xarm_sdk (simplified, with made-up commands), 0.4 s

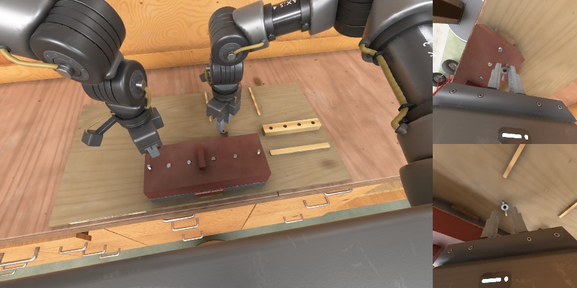R 515 -99 70, 0 0 -100, 71 -70 0, 29. L 400 105 148, 1 0 -100, 93 37 1, 17. Base. Head -9 57. Camera 120 -11 563, 54 -9 -84, -16 -99 0
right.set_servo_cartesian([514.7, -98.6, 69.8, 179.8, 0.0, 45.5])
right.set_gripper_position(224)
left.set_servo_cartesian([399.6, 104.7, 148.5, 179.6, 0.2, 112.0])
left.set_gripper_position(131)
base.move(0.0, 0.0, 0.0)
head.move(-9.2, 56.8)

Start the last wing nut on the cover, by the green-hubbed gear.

right.set_servo_cartesian([514.4, -99.0, 70.4, 179.8, -0.1, 45.5])
left.set_servo_cartesian([384.7, 122.6, 146.2, 180.0, 0.1, 126.1])
left.set_gripper_position(0)
